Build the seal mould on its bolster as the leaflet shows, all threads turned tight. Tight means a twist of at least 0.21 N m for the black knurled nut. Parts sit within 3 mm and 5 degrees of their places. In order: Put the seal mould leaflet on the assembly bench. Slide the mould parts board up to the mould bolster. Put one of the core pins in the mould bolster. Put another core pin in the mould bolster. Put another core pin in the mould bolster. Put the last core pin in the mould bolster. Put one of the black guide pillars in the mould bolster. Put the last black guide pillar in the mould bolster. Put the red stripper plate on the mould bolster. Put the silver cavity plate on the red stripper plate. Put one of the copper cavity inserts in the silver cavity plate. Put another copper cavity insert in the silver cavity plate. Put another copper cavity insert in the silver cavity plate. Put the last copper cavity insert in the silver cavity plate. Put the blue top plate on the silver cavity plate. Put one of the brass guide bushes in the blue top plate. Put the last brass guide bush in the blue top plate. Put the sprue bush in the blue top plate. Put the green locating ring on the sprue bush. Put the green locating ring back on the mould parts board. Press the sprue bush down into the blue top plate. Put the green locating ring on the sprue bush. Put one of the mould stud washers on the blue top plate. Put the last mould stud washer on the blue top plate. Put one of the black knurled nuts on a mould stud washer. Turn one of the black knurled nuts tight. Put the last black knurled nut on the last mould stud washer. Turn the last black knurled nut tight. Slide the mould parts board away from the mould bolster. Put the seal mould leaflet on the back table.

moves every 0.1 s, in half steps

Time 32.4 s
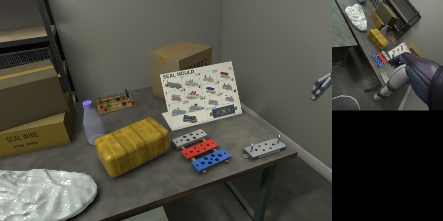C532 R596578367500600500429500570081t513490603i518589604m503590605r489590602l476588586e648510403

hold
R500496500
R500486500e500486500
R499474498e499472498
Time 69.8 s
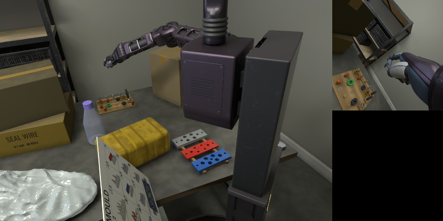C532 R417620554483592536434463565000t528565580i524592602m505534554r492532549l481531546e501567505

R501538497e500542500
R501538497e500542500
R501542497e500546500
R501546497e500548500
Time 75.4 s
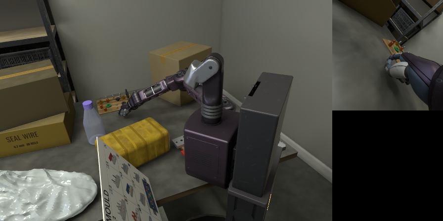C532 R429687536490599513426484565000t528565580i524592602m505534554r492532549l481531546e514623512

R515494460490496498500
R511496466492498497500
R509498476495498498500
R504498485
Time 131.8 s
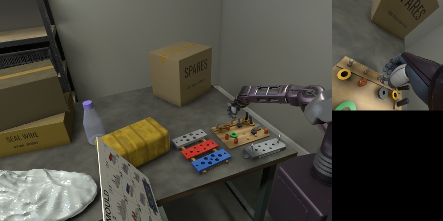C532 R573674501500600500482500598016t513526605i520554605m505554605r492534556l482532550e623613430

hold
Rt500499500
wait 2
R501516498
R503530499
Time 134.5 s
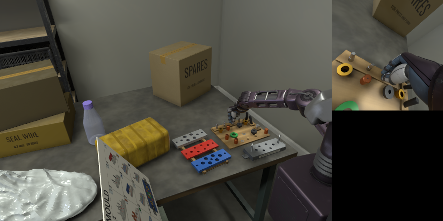C532 R573681501500600500483500598001t513532605i521544605m505547606r492534551l483533546e622617431

R499480497
R506470487i499496499r499501498l500501499
R518466466502496501500
R534470442501494498500
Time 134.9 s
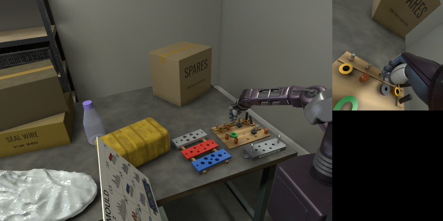C532 R575676498500600500482500598001t513533605i521544606m505547606r492535549l482534545e627613430

R546482418500492500500
R555492405498490499500e604478472
R559496399498488499500e608494467
R556494401498488499500
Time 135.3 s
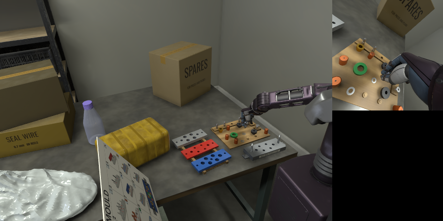C532 R584673483500600500476500597000t513533605i521544605m505547606r491535549l482534545e647607424

R554494400498490499500
R555496405498490499500
R551500410498490499500
R541508427498490499500
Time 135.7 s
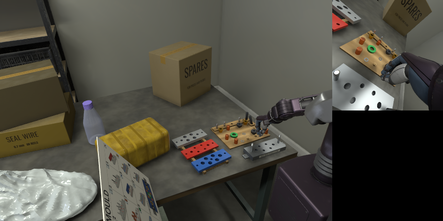C532 R597673461500600500468500595000t513533605i521544605m505547606r491535549l482534545e665608415

R526518454e542526476
R511522479e522524491
R503512492e507512498
Re504506499
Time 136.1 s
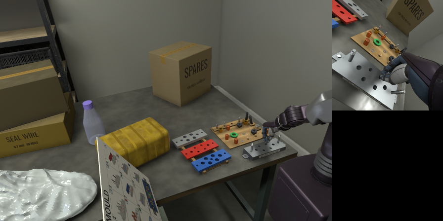C532 R601676455500600500466500594000t513533605i521544605m505547606r491535549l482534545e670612412

hold
hold
hold
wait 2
Rt501509497i498497499m500493496r500501499l500501499
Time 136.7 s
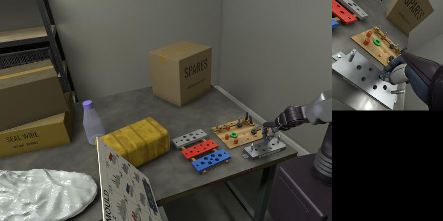C532 R601676455500600500466500594000t513533605i521544605m505547606r491535549l482534545e671612412

hold
hold
hold
R499500497503500499500
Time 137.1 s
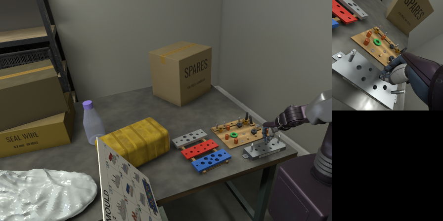C532 R601676455500600500466500594001t513532605i520545606m506547606r491535548l482535544e671612412

R499500497504500499500
R499502497504500499500
R497502497504500499500
R497500497505500497500
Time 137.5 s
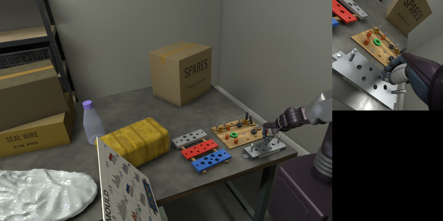C532 R601676455501600503466498594001t513532605i520545606m506547606r491535548l482535544e671613412

R499500497505500497500
R498500499505500497500
R499500497504500499500
R497500497504500499500
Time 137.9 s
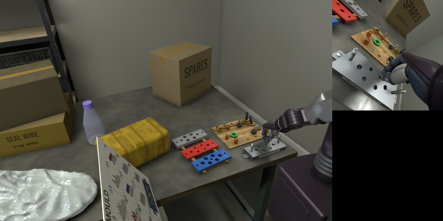C532 R601676455502600506466495594001t513532605i520545606m506547606r491535548l482535544e671613412

R497500497504500499500
R499502497505500497500
R499502497
R499502497503500499500
